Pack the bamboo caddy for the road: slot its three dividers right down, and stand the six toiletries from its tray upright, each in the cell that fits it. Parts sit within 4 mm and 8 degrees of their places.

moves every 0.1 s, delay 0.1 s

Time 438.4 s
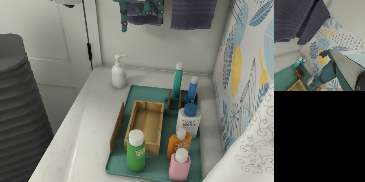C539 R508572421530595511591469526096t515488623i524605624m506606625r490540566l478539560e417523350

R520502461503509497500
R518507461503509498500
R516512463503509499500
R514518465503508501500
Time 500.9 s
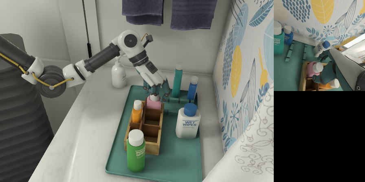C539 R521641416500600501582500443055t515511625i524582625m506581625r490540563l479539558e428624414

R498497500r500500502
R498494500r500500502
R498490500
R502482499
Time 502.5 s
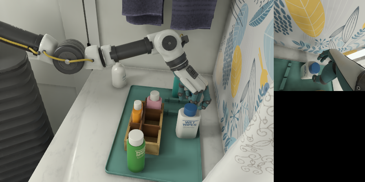C539 R551632395499600500585501447055t515511625i524582625m506581625r490540566l479539559e450596411

hold
hold
hold
R498506500t500505500i500495500m501495500
R497514500500500499500
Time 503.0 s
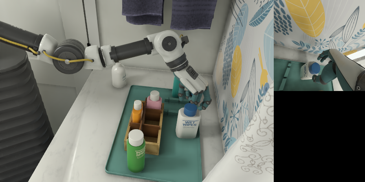C539 R551633396500600500585500447054t515512625i524581625m506581625r490540566l479539559e449597411

R497518500t500505500i500495500m500495500
R498515500t500504500i500495500m500495500
R498508501t500504500i500495500m500495500
Rt500504500i500495500m500499500
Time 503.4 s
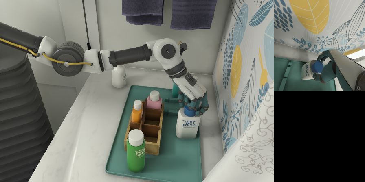C539 R550639395500600500585500447041t515518625i524574625m506574626r490540566l479539559e448599411

R498498501t500505500i500495500m500501500
Rt500501500i500499500m500499500
Rt501505499i499497499m500496499r500501499
Rt501508498i499496499m500494499r500500497l500500498
Rt501507499m500496499l501500497
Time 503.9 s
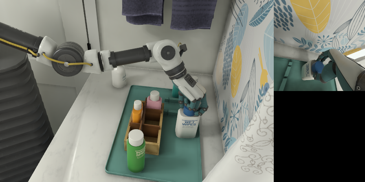C539 R550639395500600500585500447038t515519624i524572625m506573625r490540565l479539559e448599411

Rt501508499r500500497
Rr500500497l501501497
Rr500500497
Rm500496499r500500497l500500498
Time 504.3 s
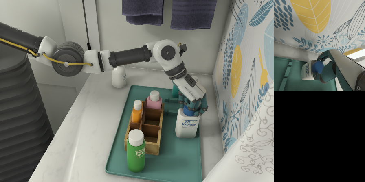C539 R550639396500600500585500447038t515519625i524572625m506573625r490540561l479539555e448599411

R498494500t500509498i499496499r500501497l500500498
R498488500l500500498
R498476501r500501498l500501498
R497461501500499500500r500501498
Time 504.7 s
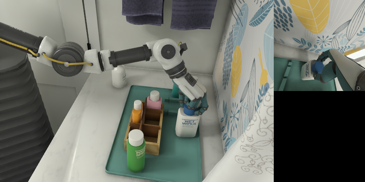C539 R550636395500600500585500447038t515520624i523572625m506573625r490541558l479540553e449599411

R494449501500496500500t500510498i500495499m500495498l500501499
R490444501500491500500t500511498i500494499r500501499l500501499
R486449502500486500500
R484461502500482500500r499501499l500501499
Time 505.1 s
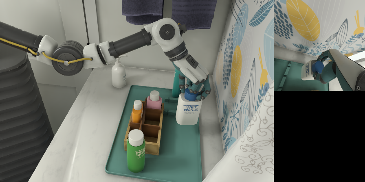C539 R548617396501600500590499456037t515520624i524572625m507573625r490542557l478541552e449597407

R483474502500480500500i499495499r499501499
R482482502500479500500
R482489502500479500500
R482493503501479500500
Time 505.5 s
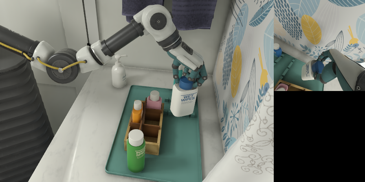C539 R542610396501600500598499482037t515520624i524572625m507573625r490542556l478542551e447600399

R482496503501480500500
R482497503500480501500
R482497502500480501500
R483497503500480500500
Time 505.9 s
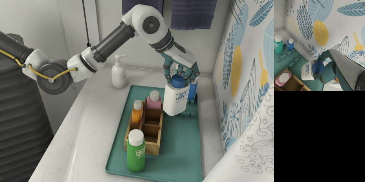C539 R536610397500600500600500506037t515520624i524572625m507573625r490542556l478542551e444603392

R482497503501480500500
R482497503501479500500
R482497502500479500500
R483498502500480500500
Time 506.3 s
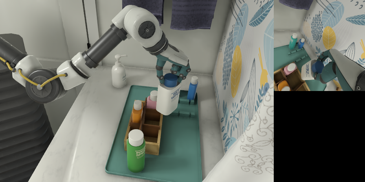C539 R529610398500600500593500536037t515520624i524572625m507573625r490542556l478542551e439603379

R483499502500480500500
R483499503501480500500
R482501503501480500500
R482504502500480500500
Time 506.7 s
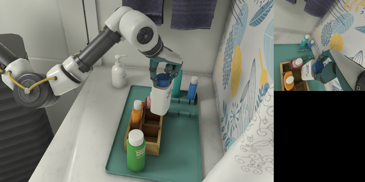C539 R523611399500600500580500560037t515520624i524572625m507573625r490542556l478542551e435600370

R484508502500482500500
R486511502500484500500
R490512502500489500500
R494510501500494500500
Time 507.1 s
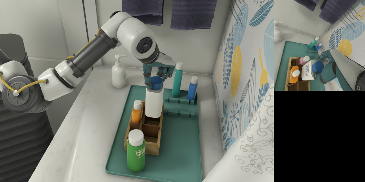C539 R518615399500600500565500576037t515520624i524572625m507573625r490542556l478542551e432599365

R497506501
hold
hold
hold
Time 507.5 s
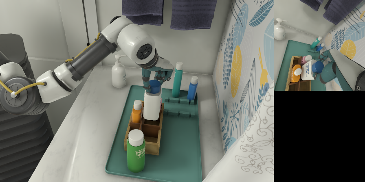C539 R518618399500600500564500577037t515520624i524572625m507573625r490542556l478542551e432600364

hold
hold
R499499500
R500501500
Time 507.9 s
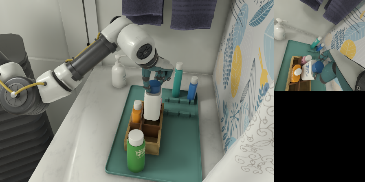C539 R518618399500600500564500577037t515520624i524572625m507573625r490542556l478542551e432600365

R500507500
R499511501500501500500
R498515501
R497515501
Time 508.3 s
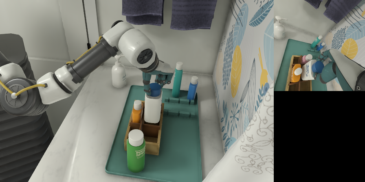C539 R518622399500600500565500576037t515520624i524572625m507573625r490542556l478542551e431602365

R497518501
R498520501
R499522501
R499522500
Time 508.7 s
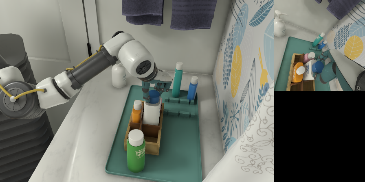C539 R518631399500600500565500576037t515520624i524572625m507573625r490542556l478542551e428605365

R499517500
R499511501
R499505501
R498503501
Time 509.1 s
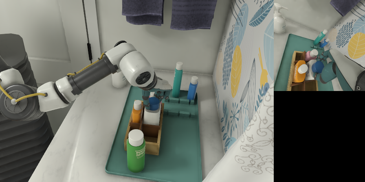C539 R518637399500600500565500576037t515520624i524572625m507573625r490542556l478542551e427607366

Rt502511498m499495499r500501500
hold
hold
hold
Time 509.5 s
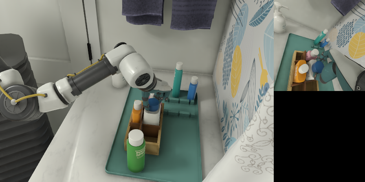C539 R518638399500600500565500576037t516520624i524572625m506573625r490543556l478542551e427607366

hold
R500498500
hold
Rt500511498
hold
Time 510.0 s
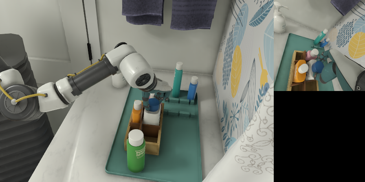C539 R518637399500600500565500576037t516520624i524572625m506573625r490543556l478542551e427607366

hold
R499499501t500505500i500497500m500498500
R499498501t501500500i500500501m500499500
Rt500498500i500502500m500502500
R499496501t500496500i500504500m500504500
